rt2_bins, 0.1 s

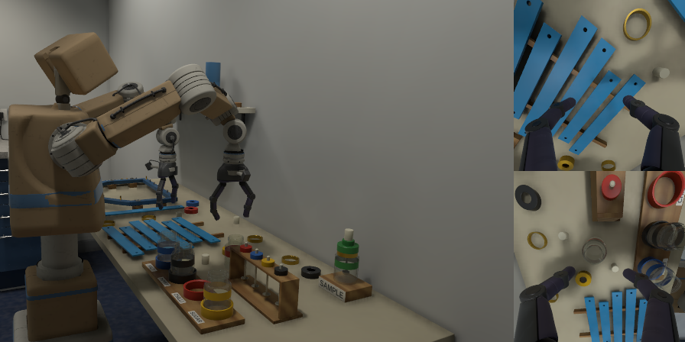R 441 -230 162, 0 0 -100, -100 0 0, 72, tips 0 -45 146, 0 44 147. L 376 180 101, 0 0 -100, 71 71 0, 72, tips 0 44 146, 0 -44 146. Base. Camera -102 -1418 527, 45 87 -18, 89 -45 4

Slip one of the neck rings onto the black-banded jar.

0 128 128 128 128 128 128 109 128 128 128 128 128 128 128 128 128 128 128 128 109 128 128 128 128 128 128 131 132 131
